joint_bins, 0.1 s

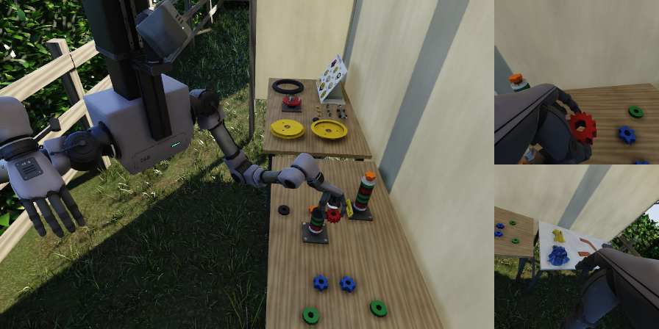R joints 50 98 125 -76 96 -145, 288 -346 1393, 0 0 -100, 100 0 0, 96, tips 15 -12 123, 26 105 124, 5 106 125, -16 106 122, -40 102 103. L joints 17 14 105 -4 -84 67, 577 383 1039, 37 -27 -89, -53 -85 4, 33, tips 14 -13 124, 23 -78 126, 5 -44 63, -12 -42 56, -27 -39 52. Torso joints 541. Base. Camera 883 -375 1867, -56 55 -62, 70 71 0

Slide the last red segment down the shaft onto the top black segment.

128 128 128 128 128 128 255 128 128 128 128 128 128 128 128 128 128 128 128 128 128 128 116 151 142 151 129 136 46 128 128 128 128 128 128 128 128 128 128 128 128 128 128 128 128 128 128 128
